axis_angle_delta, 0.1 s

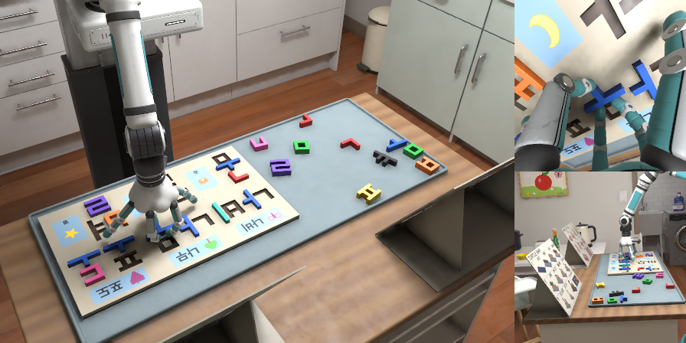R 604 -89 834, 0 0 -100, 99 10 0, 32, tips 0 -24 147, 105 -34 135, 15 19 147, -14 19 146, -108 -35 133. Base. Camera 1432 -268 1698, -68 35 -65, 45 89 1

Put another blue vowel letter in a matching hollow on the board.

position: -0.1 0.0 -0.2; rotation: -0.38 0.91 0.18 0.1; gripper: 3.4; thumb: 0.0 -0.1 0.0; index: 0.0 0.0 0.0; middle: 0.0 0.1 0.0; ring: 0.0 0.1 0.0; little: 0.0 0.0 0.0
base: 0.0 0.0 0.0
